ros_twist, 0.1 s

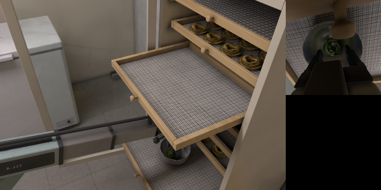R 664 623 52, 10 10 -99, 71 -71 0, 75. Camera 779 -225 1111, -25 73 -63, 95 32 0

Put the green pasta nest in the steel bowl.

twist: {linear: {x: -0.054, y: -0.062, z: 0.175}, angular: {x: 0.00, y: 0.00, z: 0.00}}
gripper: {position: 0.075}
